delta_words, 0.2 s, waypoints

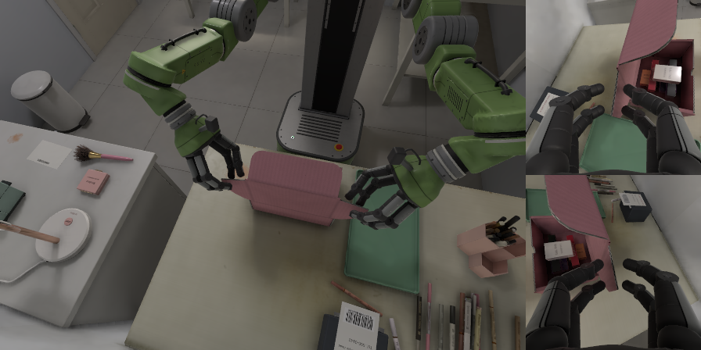R -116 503 251, 48 70 -52, -52 -25 -82, 26, tips 18 -21 147, 18 22 146, -18 21 146, -18 -21 146. L 154 503 176, -70 69 -19, 0 27 96, 26, tips 18 21 147, 18 -21 147, -18 -21 146, -18 21 147. Base. Camera 691, -7 89 45, 100 8 0

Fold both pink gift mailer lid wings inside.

R right 10 down 10 near 2 tipaway 0 open 1t500500500m500500500r500500500 L left 9 down 10 away 5 tipaway 0 close 1t500500500i500500500m500499500r500501500 B500500500
